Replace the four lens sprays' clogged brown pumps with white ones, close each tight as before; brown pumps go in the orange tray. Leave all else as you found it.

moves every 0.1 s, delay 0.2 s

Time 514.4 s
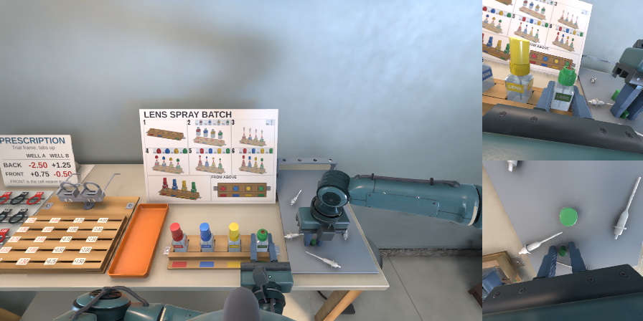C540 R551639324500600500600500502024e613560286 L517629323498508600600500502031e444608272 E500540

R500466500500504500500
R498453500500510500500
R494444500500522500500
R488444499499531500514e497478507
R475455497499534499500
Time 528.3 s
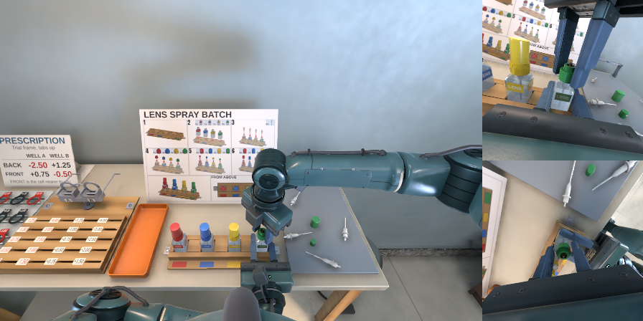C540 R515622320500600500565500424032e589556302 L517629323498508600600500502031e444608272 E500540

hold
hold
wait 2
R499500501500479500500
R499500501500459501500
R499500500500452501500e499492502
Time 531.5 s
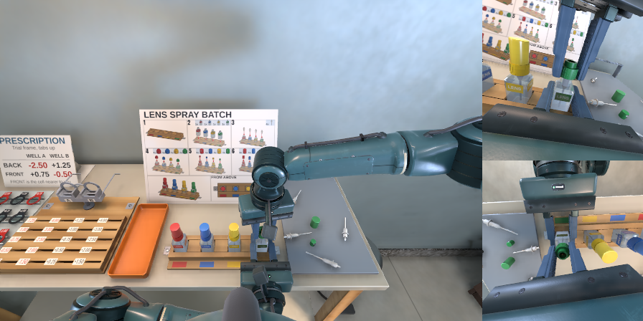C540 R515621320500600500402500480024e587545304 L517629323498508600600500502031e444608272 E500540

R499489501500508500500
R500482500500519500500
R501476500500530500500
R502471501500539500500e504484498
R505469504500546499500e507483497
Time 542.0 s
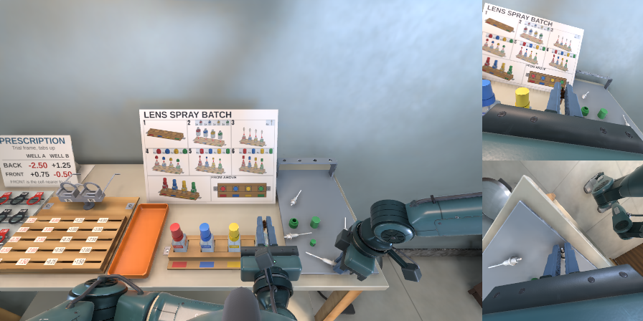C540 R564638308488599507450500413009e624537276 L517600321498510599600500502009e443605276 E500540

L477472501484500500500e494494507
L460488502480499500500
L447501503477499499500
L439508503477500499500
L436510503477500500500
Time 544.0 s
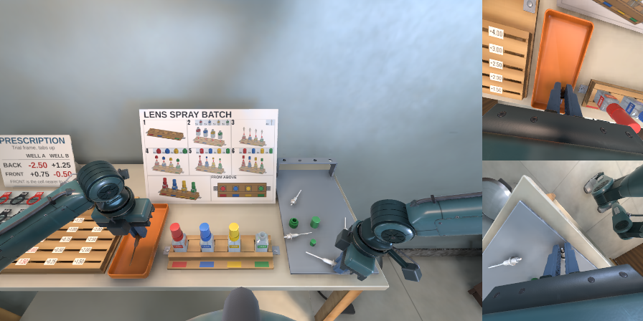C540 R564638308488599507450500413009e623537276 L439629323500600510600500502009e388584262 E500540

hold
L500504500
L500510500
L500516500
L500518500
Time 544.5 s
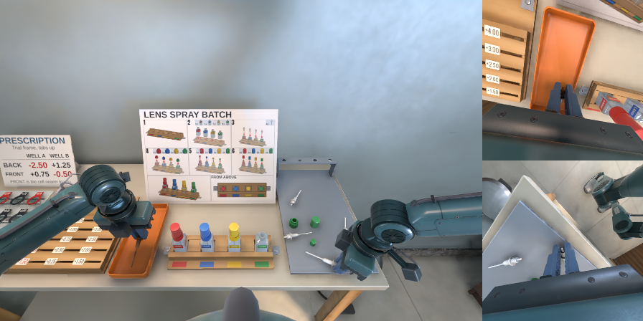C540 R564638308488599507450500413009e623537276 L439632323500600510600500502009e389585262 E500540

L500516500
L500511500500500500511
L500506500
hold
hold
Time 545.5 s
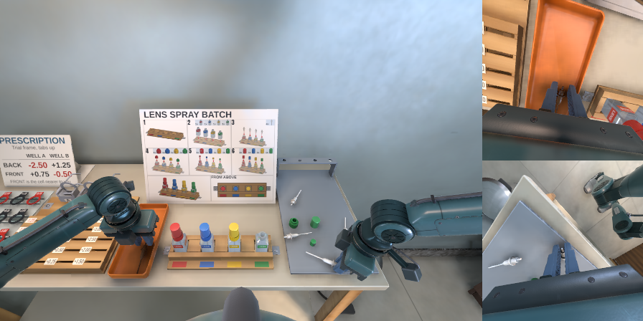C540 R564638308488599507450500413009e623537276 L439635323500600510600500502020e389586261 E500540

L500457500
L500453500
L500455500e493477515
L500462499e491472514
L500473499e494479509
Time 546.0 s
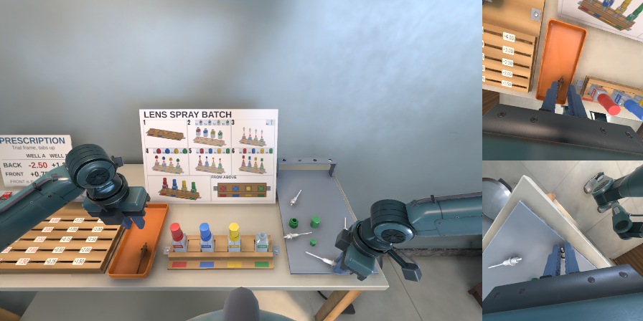C540 R564638308488599507450500413009e623537276 L439612323500599510600500502020e386577267 E500540

L500484500e497487505
L500494500
hold
L500500500
hold
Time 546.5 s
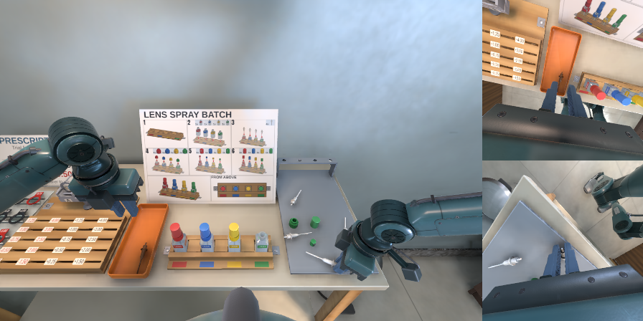C540 R564638308488599507450500413009e623537276 L439604323500600510600500502020e385571269 E500540

R500499501
R500493501
R499485500e501489497
R497472500500500501500e497469499
R496462502500502501500e498465495
R495464504501515504500e512489480
R494471505503528508500e520514471
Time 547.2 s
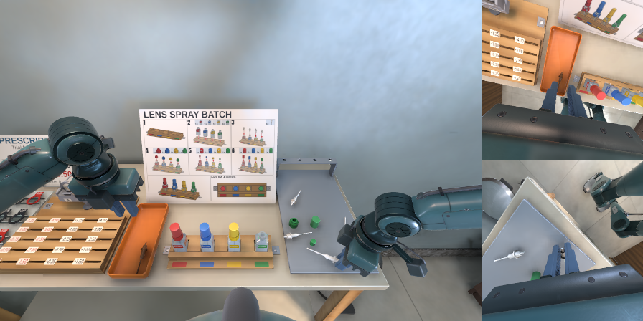C540 R563626309487599508449500414009e623527274 L439604323500600510600500502020e385571270 E500540

R494479507503533511500e520526470
R493483508502534513500e516527473
R491484510502535514500e511517480
R490484510501535515500
R488484511500534516500
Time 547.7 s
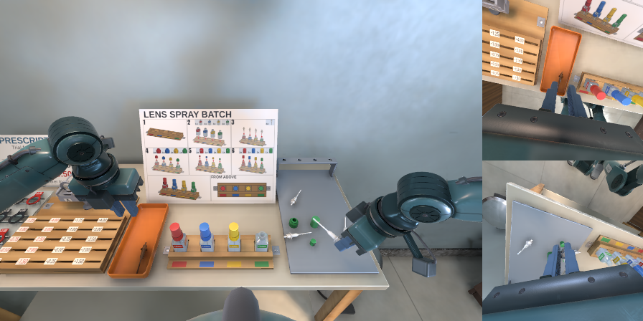C540 R559614312475594524410487458009e632537260 L439604323500600510600500502020e385571270 E500540

R487483512499532518500
R486483512498532519500
R486483512497532520500
R486484511497530522500
R485485510496529523500
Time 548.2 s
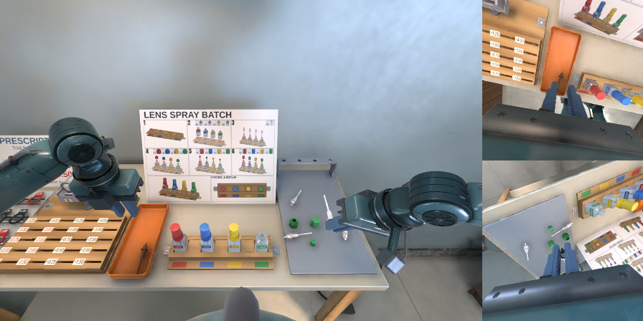C540 R551605319464584541413454517009e633539257 L439604323500600510600500502020e385571269 E500540

R485486508495529524500
R484487508494528525500
R484487507493527526500
R483488505493525527500
R481489504492524528500
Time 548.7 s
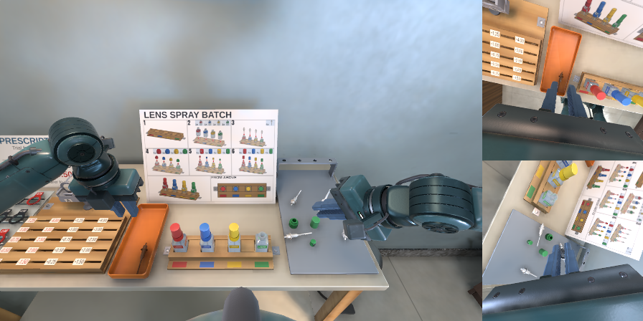C540 R543598323454571554456429555009e633543258 L439604323500600510600500502020e385571269 E500540

R480490503491523529500
R479491501491522529500
R478493500491521530500
R478494499490519531500
R478495497490517532500
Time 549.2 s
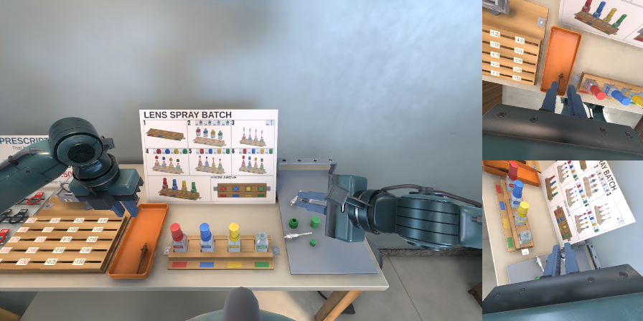C540 R532592324446553566523435572009e631552261 L439604323500600510600500502020e385571269 E500540

R478495497490516533500e489529507
R478496497489515533500
R481497497489512532500
R485501497490510530500
R487511498494506519500
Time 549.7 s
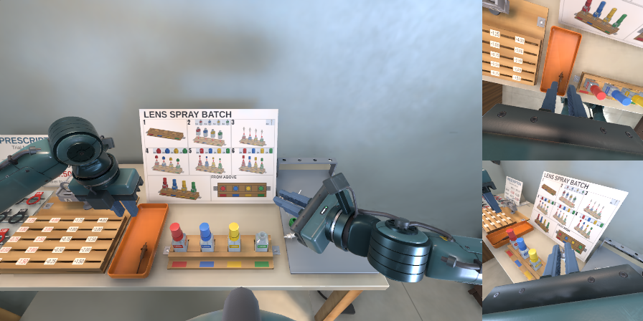C540 R520589323441532574573481566009e626568264 L439604323500600510600500502020e385571270 E500540

R488521498498502507500
R493521498
R498517499
R500510500499500500500
hold
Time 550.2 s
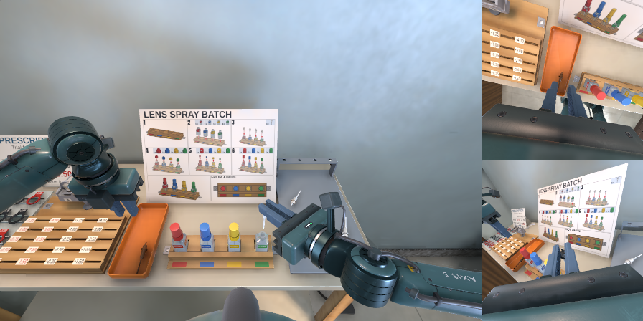C540 R514597321440524576579504561009e621579261 L439604323500600510600500502020e385571270 E500540

hold
hold
hold
R501506499
R501514498
R501522498
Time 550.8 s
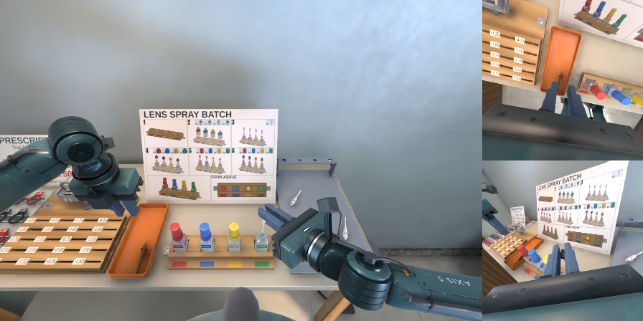C540 R514599321440524576579504561009e621580261 L439604323500600510600500502020e385571270 E500540

R500525499e496510493
R500522500e496508495
R500517500e497507496
R500514500e497506496
R500513500e497506496
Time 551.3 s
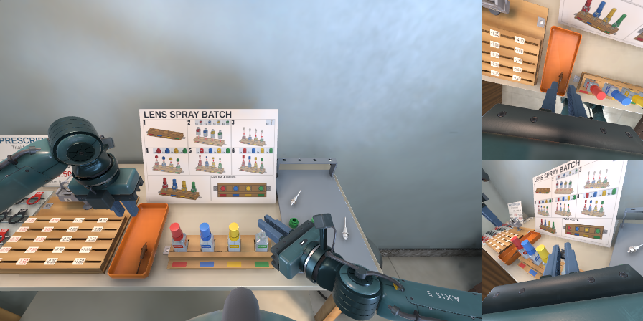C540 R514610321440524576579505561009e619585257 L439604323500600510600500502020e385571270 E500540

R501512500e497505497
R500510500e498504497
R500506500e498502498
Re499501500
hold
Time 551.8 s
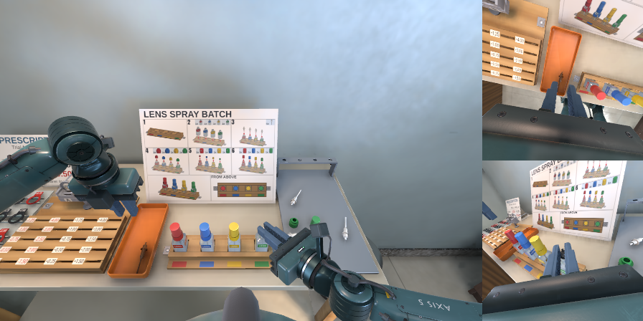C540 R514616321440525576579505561009e618587255 L439604323500600510600500502020e385571270 E500540

hold
R500501500500500500514
hold
R500500500
hold
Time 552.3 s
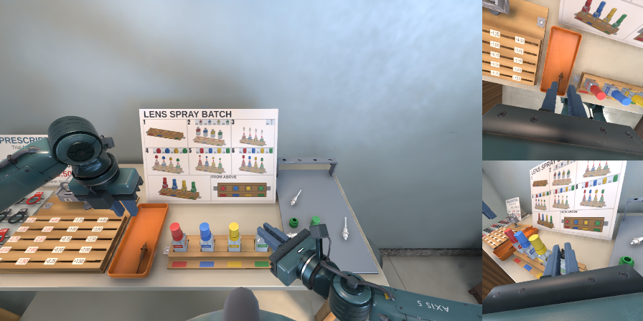C540 R514616321440524576579505561022e618587255 L439604323500600510600500502020e385571270 E500540

R500498500
R500492500
R500485500
R500473500494501498500
R501465501487503497514e506471529
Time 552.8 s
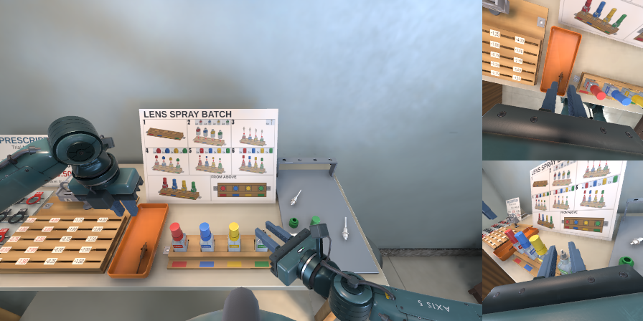C540 R515614321440524576579505561023e619586256 L439604323500600510600500502020e385571270 E500540

R506470504481503495500e505465532
R511479508478504494500e504463529
R519489514476505493500
R528498522474506492500
R533504527472508491500
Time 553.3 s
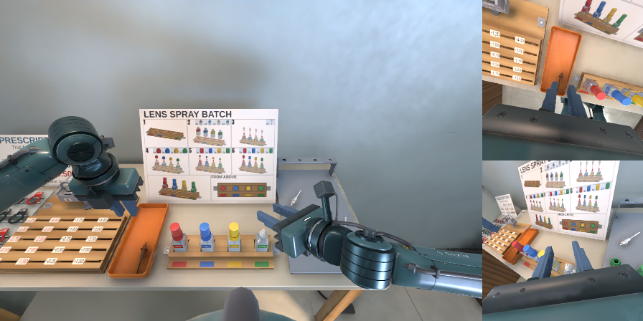C540 R520599325449555566584516551037e622568271 L439604323500600510600500502020e385571270 E500540

R535512527468511489500
R533522524465513486500
R526535516466514484500
R519545508468515483500
R512546501474514484500
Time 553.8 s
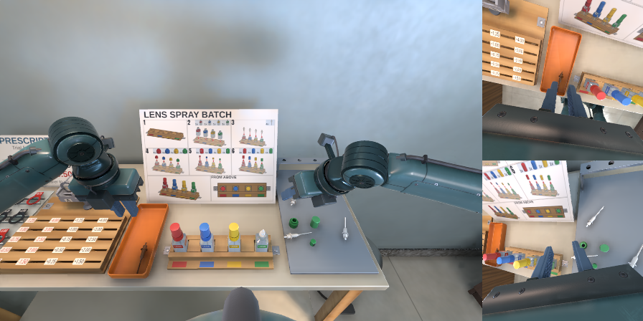C540 R537607338475591534595518524037e615557284 L439604323500600510600500502020e385571270 E500540

R506538498482510488500
R502528498490506493500e481507512
R501518499496503496500
hold
hold
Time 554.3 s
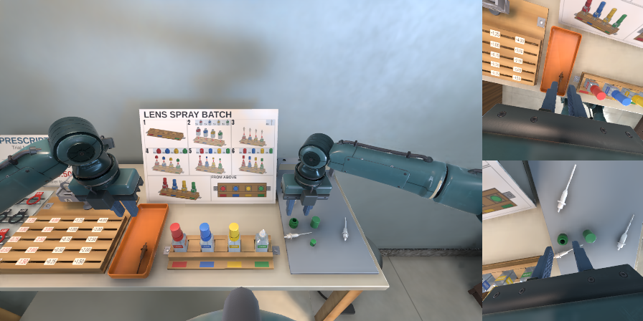C540 R541627339500600500600500501037e602561294 L439604323500600510600500502020e385571270 E500540

R500500500
hold
hold
R499505500
R499510501
R499517501
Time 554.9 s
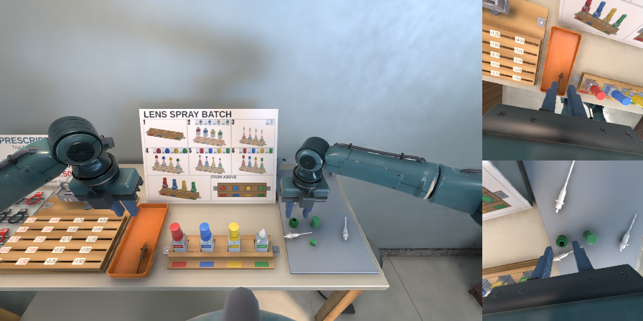C540 R541628339500600500600500501037e602562294 L439604323500600510600500502020e385571270 E500540

R499522500
R500519499
R500513500
R500507500
R500502500
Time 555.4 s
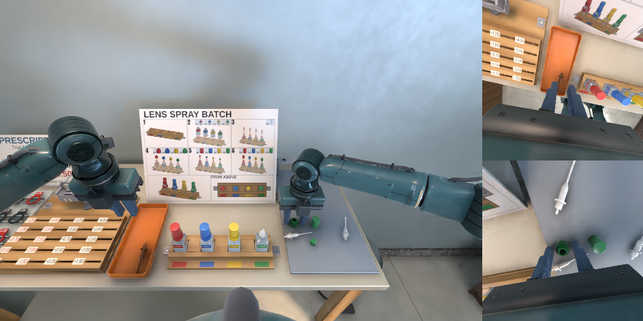C540 R541637339500600500600500501037e600566293 L439604323500600510600500502020e385571270 E500540

hold
R500499500500500500478
hold
hold
hold
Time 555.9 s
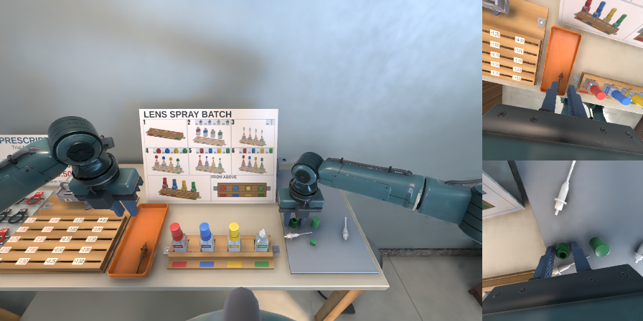C540 R541638339500600500600500502025e600567293 L439604323500600510600500502020e385571270 E500540

hold
hold
R500493500
R500484500500499500500
R500472500500495500500
R500463500500487500500
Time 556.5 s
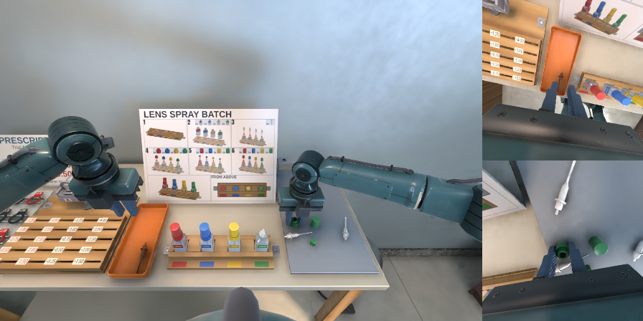C540 R541634339500600500600500503024e600565293 L439604323500600510600500502020e385571270 E500540

R499461500500470501500e505477504
R499463499500454501500
R497467498500447500500
R494471496500446500500
R491475494500446500500
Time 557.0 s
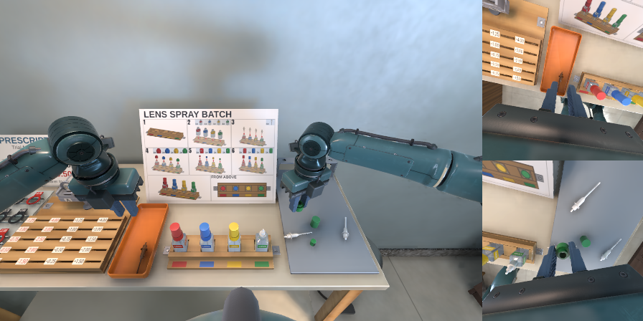C540 R540615339500600501579500562024e603555295 L439604323500600510600500502020e385571270 E500540

R489478492500445500500e497487504
R485482489500445501500e495487505
R480486485500446501500e492491506
R476492482500446500500e489496507
R474496481500447500500e487496508
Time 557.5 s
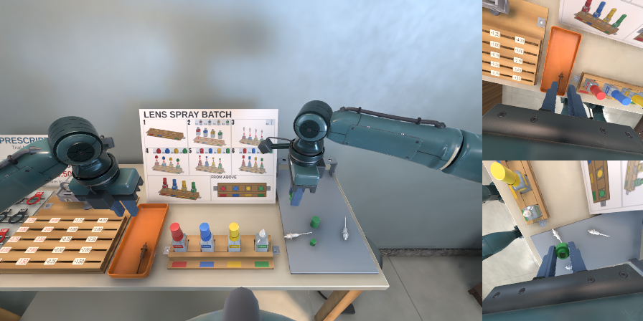C540 R531603332500600500476499597024e601549297 L439604323500600510600500502020e385571270 E500540

R473499480500446501500
R472501480500446501500
R477506483500448501500
R483511487500451501500
R490517492500455501500e492503503
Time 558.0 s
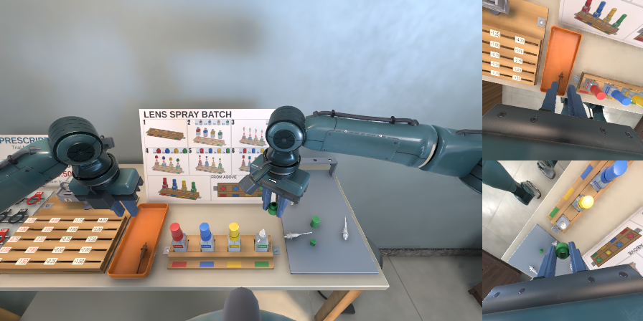C540 R518605322500600500405500531024e592549302 L439604323500600510600500502020e385571270 E500540

R495521496500461501500
R498517499500472501500
R499511500500483500500
R500505500
R500502500500498500500
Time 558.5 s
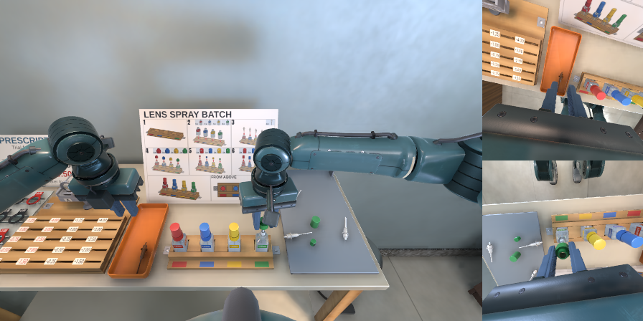C540 R515613320500600500403500476024e589551303 L439604323500600510600500502020e385571270 E500540

hold
hold
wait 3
R501503499
R501507498
R501512498
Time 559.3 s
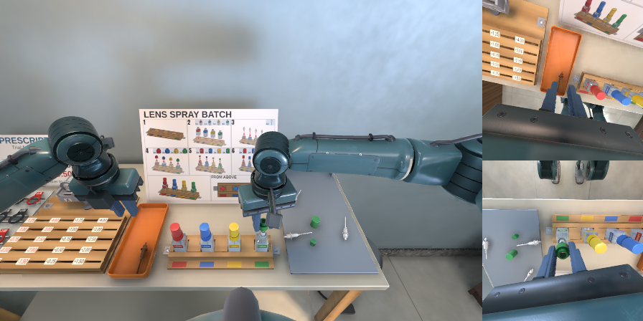C540 R515613320500600500403500476024e590552302 L439604323500600510600500502020e385571270 E500540

R501515498
R501512499
R500507500
hold
R500501500500500500514
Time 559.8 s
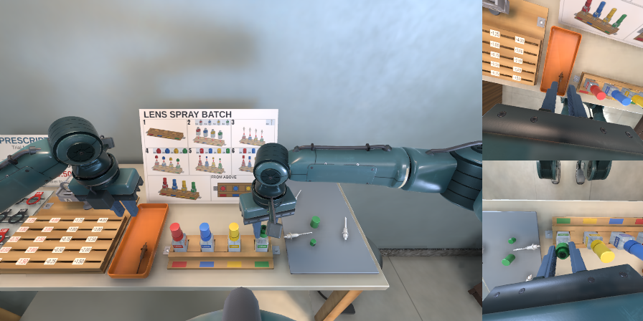C540 R516619319500600500403500476024e590555302 L439604323500600510600500502020e385571270 E500540

R500500500
hold
hold
hold
R500503500
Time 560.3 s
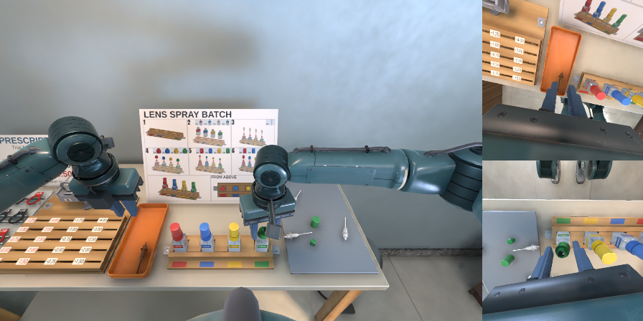C540 R516620319500600500403500476038e590555302 L439604323500600510600500502020e385571270 E500540

R500505500
R500504500
hold
hold
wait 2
R500499500500500506500
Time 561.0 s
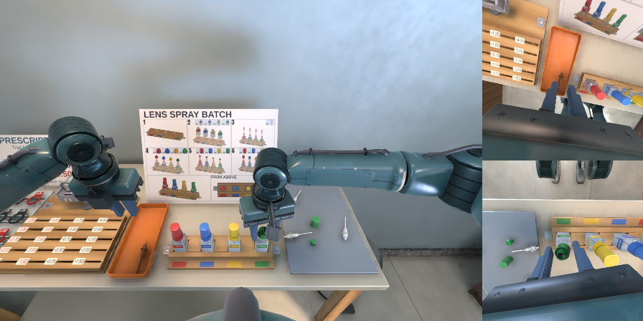C540 R516621319500600500403500476038e589556302 L439604323500600510600500502020e385571270 E500540

R499497501500500512500
R499497501499500515500
R499498500499500514500
R500498500500500509500
hold
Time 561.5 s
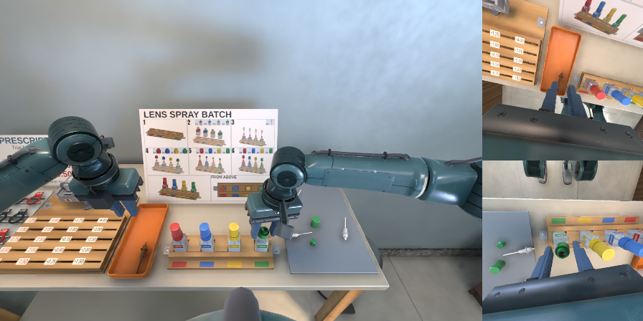C540 R515620319480598499405480475038e599558297 L439604323500600510600500502020e385571270 E500540

hold
R499500500500500500478
hold
hold
hold
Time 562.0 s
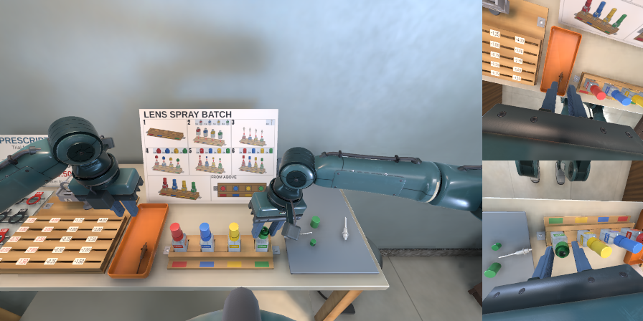C540 R515620320477597499406478475026e600559296 L439604323500600510600500502020e385571270 E500540

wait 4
R499499500499500499500
R499499500500500495500
R499500500501500490500
R499500500501500489500
R500500500500500489500
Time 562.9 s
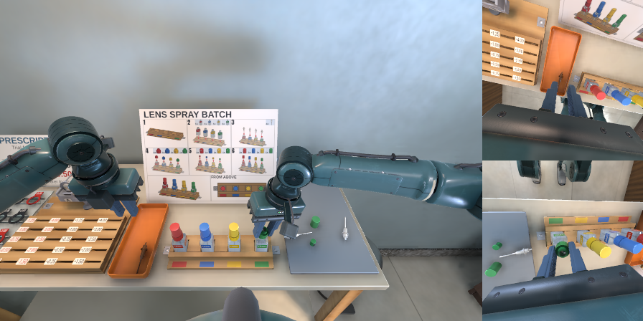C540 R515620319482598499405483475024e596558298 L439604323500600510600500502020e385571270 E500540

R500501500500500491500
R500502500501500493500
R500503500501500496500
R501503500
hold
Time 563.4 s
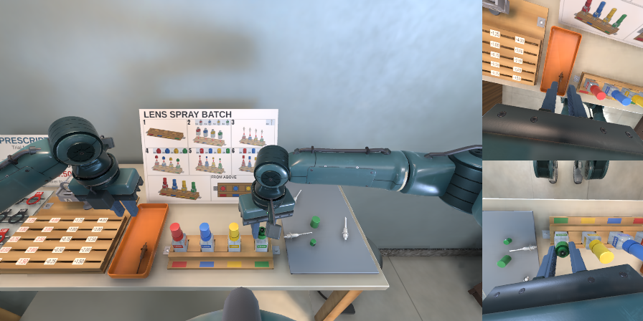C540 R515620320500600500403500476024e589556302 L439604323500600510600500502020e385571270 E500540

R500501500
hold
hold
R500501500499522499500
R500501500499543499500e499503500
R500501500500549499500
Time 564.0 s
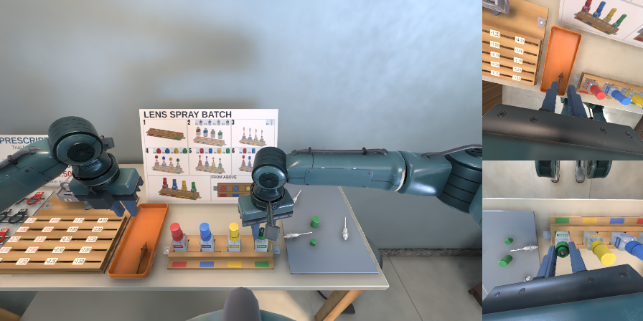C540 R515621320500600500401500489024e589557302 L439604323500600510600500502020e385571270 E500540

R500501499500551499500
R500501499500551500500
R500501500499551500500
R500501500499550499500
R500501499499550499500
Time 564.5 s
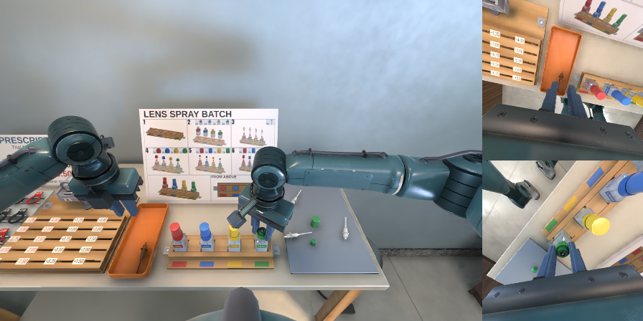C540 R515620320500600501428499569024e589560301 L439604323500600510600500502020e385571270 E500540

R500501499500550499500e500506498
R500502499499551500500
R500501499499551500500
R500501499499551499500
R500501499499551499500
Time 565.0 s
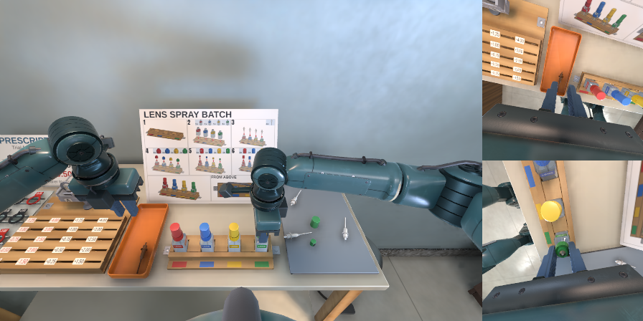C540 R515621320500600501525499597024e589564300 L439604323500600510600500502020e385571270 E500540

R500502499499551500500e499507498
R500502500499550500500
R500501500499550500500
R500501499500551500500
R500502499500551500500
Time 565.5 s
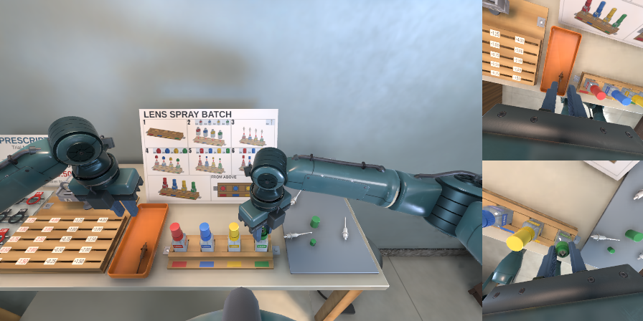C540 R515621320500600501590500543024e588569298 L439604323500600510600500502020e385571270 E500540

R500502500500551500500
R500502500499551500500
R500501500499551500500
R500501500500551499500e497509496
R500502500500550499500
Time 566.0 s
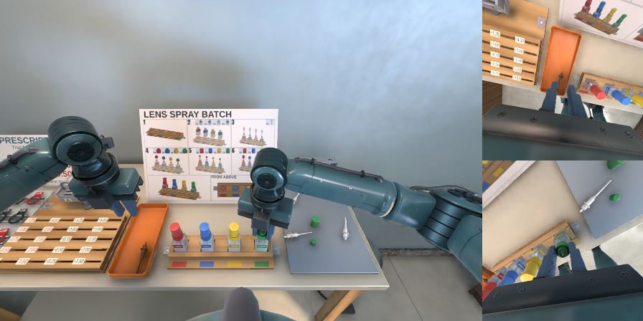C540 R515621320500600500581500441024e587576296 L439604323500600510600500502020e385571270 E500540

R500502500500549500500
R500502500500540500500
R500502500500529500510
R500501500500516500509
hold
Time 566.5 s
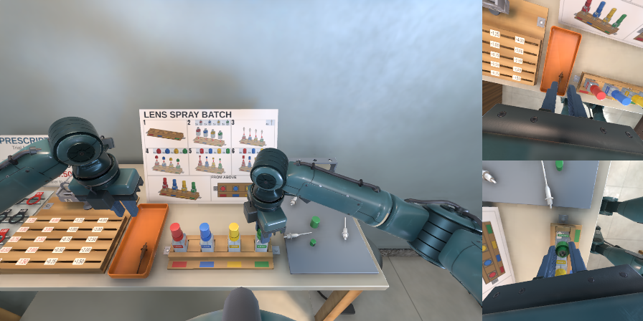C540 R515621320500600500514500401028e585581293 L439604323500600510600500502020e385571270 E500540

hold
R500500501500496500500
R500500501500478500500
R500500500500459500500e504487507
R500500500500450500500
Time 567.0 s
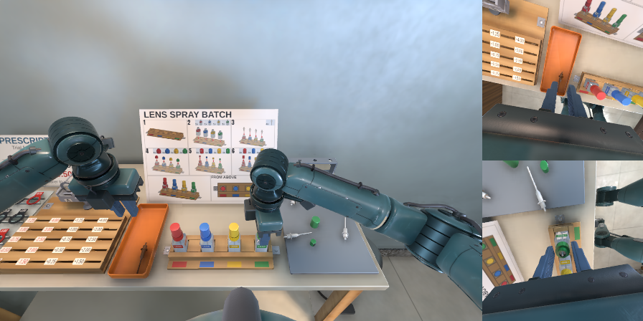C540 R515622320500600500517500401033e585581293 L439604323500600510600500502020e385571270 E500540

R500500500500449501500
R500500500499449501500
R500500500499449500500e503487505
R500499500500449500500
R500499500500449501500
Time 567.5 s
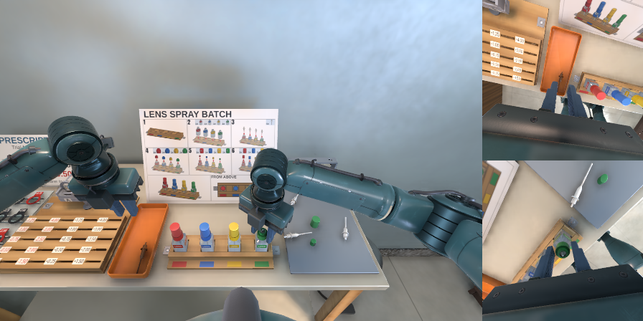C540 R515621320500600500590500456033e587573297 L439604323500600510600500502020e385571270 E500540

R500500500500449501500
R500500500500449501500e502489504
R500500500500449501500
R500500500500449500500
R500500500500449500500
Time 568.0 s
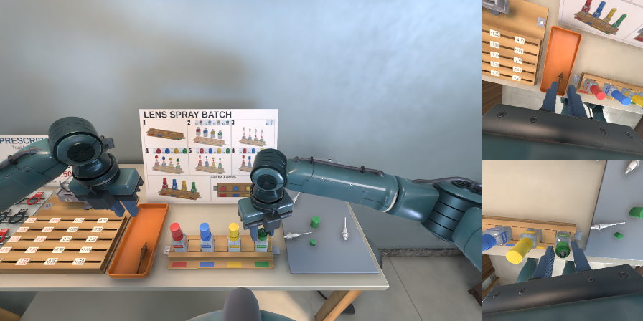C540 R515621320500600501586500550033e589568299 L439604323500600510600500502020e385571270 E500540

R499500500500448501500e501488504
R500500500500449501500
R500499500500449500500
R500500500500449500500
R500500500500448501500
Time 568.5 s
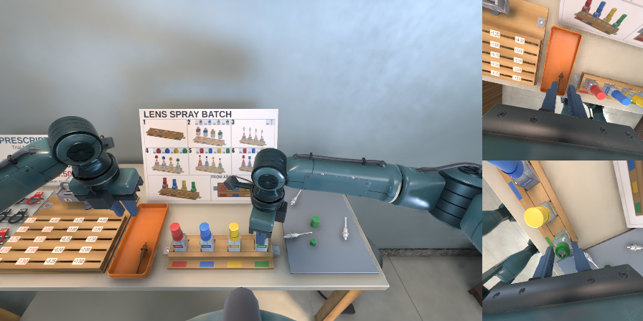C540 R515621320500600501497499600033e589562300 L439604323500600510600500502020e385571270 E500540

R500500500500449501500
R500500500500450500500e498491503
R500500500500449500500
R500499500500450501500
R500500500500459501500
